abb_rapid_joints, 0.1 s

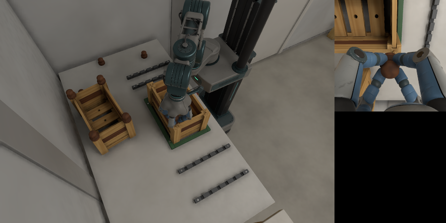R joints -24 -25 11 88 1 81 3, 457 350 221, 0 -1 -100, 71 71 0, 21, tips 0 -20 156, 19 0 156, 0 20 156, -21 0 156. Torso joints 590. Base. Camera 683 710 979, -24 -45 -86, -89 46 1
MoveAbsJ [-24.4,-24.8,11.1,87.9,1.3,81.2,2.9], vmax, fine, tool0;
g_MoveTo 21.3;
Set_thumb [0.0,-20.3,156.0];
Set_index [19.4,0.0,156.5];
Set_middle [0.0,20.0,156.2];
Set_ring [-20.9,0.0,156.1];
Set_torso [589.6];
Set_base [0.0,0.0,0.0];

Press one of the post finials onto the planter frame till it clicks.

MoveAbsJ [-24.9,-25.1,12.1,90.2,0.1,77.5,4.7], vmax, fine, tool0;
g_MoveTo 6.6;
Set_thumb [0.0,1.6,144.1];
Set_index [-16.6,-1.0,132.5];
Set_middle [-1.0,-13.0,134.3];
Set_ring [12.0,-1.0,135.1];
Set_base [0.3,0.0,0.0];
